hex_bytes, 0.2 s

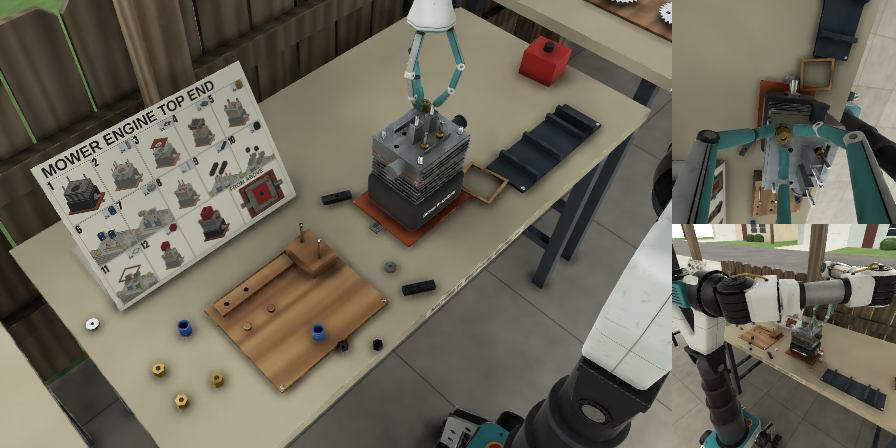R 171 815 945, 2 97 -25, 35 -24 -91, 29, tips 0 -21 199, 18 10 200, -18 10 199. Base. Camera 1024, 0 79 62, 100 0 0

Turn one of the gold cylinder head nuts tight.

8097F183D81881644DDDA8008348017D47EE7FF83A7DF801800800800
